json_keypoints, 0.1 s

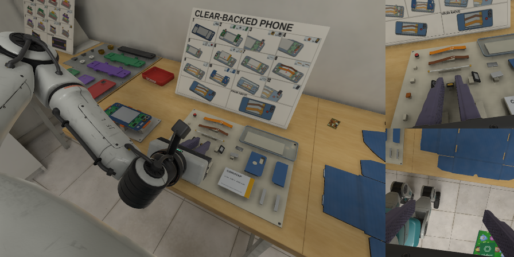R 279 -304 1199, 0 0 -100, 0 -100 0, 128. L 448 173 878, 84 0 -55, 0 -100 0, 21. Base. Head 28 46. Camera 141 38 1286, 61 33 -72, 47 -88 0
{"right": {"points": [279.2, -304.3, 1319.2, 279.2, -230.4, 1199.2, 279.2, -378.4, 1199.2]}, "left": {"points": [347.4, 173.1, 943.5, 448.0, 152.7, 878.1, 447.9, 194.0, 878.1]}, "base": [0.0, 0.0, 0.000], "head": [0.489, 0.801]}

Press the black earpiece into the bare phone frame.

{"right": {"points": [279.1, -304.3, 1319.2, 279.2, -230.4, 1199.2, 279.2, -378.4, 1199.2]}, "left": {"points": [363.1, 174.2, 962.0, 453.7, 155.6, 883.1, 454.0, 193.9, 883.7]}, "base": [0.1, 0.0, 0.000]}
